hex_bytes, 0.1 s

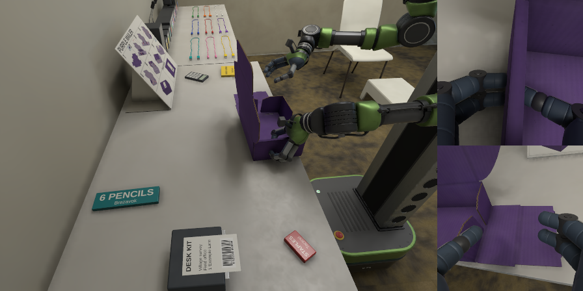R 195 457 886, -83 47 -29, -29 9 95, 64, tips 0 -41 141, 12 40 142, -12 40 142. L 148 548 544, -61 79 -7, -13 -2 99, 4, tips 0 11 128, 12 -10 130, -12 -10 130. Base. Camera 571, -2 68 73, 100 3 0

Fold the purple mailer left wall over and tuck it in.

78E86F7B97D08088227BB80080080080080080080080080081B8168167BD801859FFF800800800800800800800800800800800800
